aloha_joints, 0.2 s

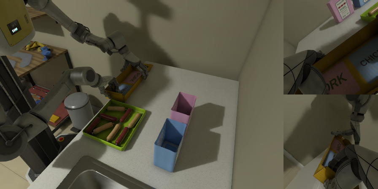R joints 13 34 -56 124 16 -58 6, 459 -52 30, 21 1 -98, 47 87 11, 17, tips 16 35 133, 25 69 135, 6 69 134, -12 66 130. L joints 23 32 -46 108 22 -67 29, 583 122 27, -3 1 -100, -87 48 3, 104, tips 6 33 122, 24 -133 121, 6 -132 123, -11 -133 118. Torso joints 916. Base. Camera 575 -757 607, 5 77 -64, 100 -8 -1
[0.398, 0.551, -0.796, 1.885, 0.389, -1.163, 0.501, 1.00, 0.006, 0.033, 0.122, 0.024, -0.133, 0.121, 0.006, -0.132, 0.123, -0.011, -0.133, 0.118, 0.231, 0.596, -0.971, 2.160, 0.271, -1.005, 0.101, 0.17, 0.016, 0.035, 0.133, 0.025, 0.069, 0.135, 0.006, 0.069, 0.134, -0.012, 0.066, 0.130, 0.916, 0.000, 0.000, 0.000]

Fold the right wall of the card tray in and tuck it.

[0.399, 0.552, -0.794, 1.884, 0.393, -1.161, 0.499, 1.00, 0.006, 0.029, 0.123, 0.024, -0.130, 0.122, 0.006, -0.131, 0.123, -0.011, -0.127, 0.123, 0.234, 0.596, -0.971, 2.159, 0.277, -1.008, 0.103, 0.03, 0.016, 0.071, 0.116, 0.023, 0.050, 0.128, 0.006, 0.059, 0.130, -0.012, 0.061, 0.129, 0.916, 0.000, 0.000, 0.000]
